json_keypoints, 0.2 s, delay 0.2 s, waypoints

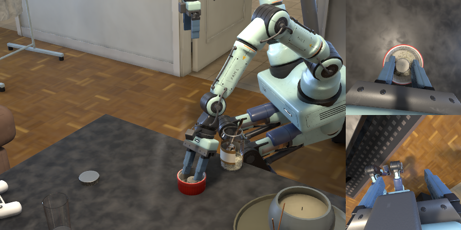R 295 -190 312, 0 0 -100, 0 -100 0, 94. L 466 367 53, 36 20 -91, 49 -87 0, 38. Camera 832 1562 931, -22 -85 -47, -96 26 -2
{"right": {"points": [295.3, -190.1, 431.7, 295.2, -133.1, 311.7, 295.3, -247.1, 311.7]}, "left": {"points": [423.0, 342.3, 162.4, 480.7, 341.1, 53.2, 451.9, 391.9, 53.1]}}

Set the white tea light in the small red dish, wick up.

{"right": {"points": [295.2, -190.2, 431.5, 295.1, -133.2, 311.5, 295.2, -247.2, 311.5]}, "left": {"points": [418.0, 339.1, 240.7, 475.5, 337.8, 131.4, 446.7, 388.6, 131.2]}}
